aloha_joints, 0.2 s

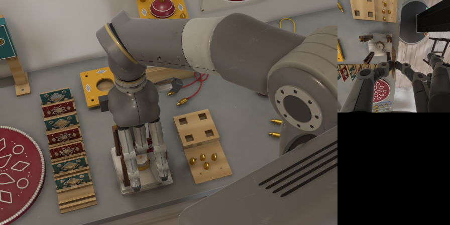R joints -7 4 8 121 -17 72 -173, 424 116 1043, -12 3 -99, -97 23 12, 0, tips 0 -11 175, 30 95 176, 0 10 177, -30 108 170. Torso joints 740. Base. Camera -81 334 1931, 50 -29 -82, -49 -87 1
[-0.129, 0.066, 0.142, 2.110, -0.294, 1.260, -3.013, 0.00, 0.000, -0.011, 0.175, 0.030, 0.095, 0.176, 0.000, 0.010, 0.177, -0.030, 0.108, 0.170, 0.740, 0.000, 0.000, 0.000]

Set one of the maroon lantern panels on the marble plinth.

[0.140, 0.072, 0.403, 2.108, -0.318, 1.262, -3.010, 0.00, 0.000, 0.008, 0.165, 0.030, 0.095, 0.176, 0.000, -0.021, 0.159, -0.030, 0.109, 0.170, 0.739, 0.000, 0.000, 0.000]
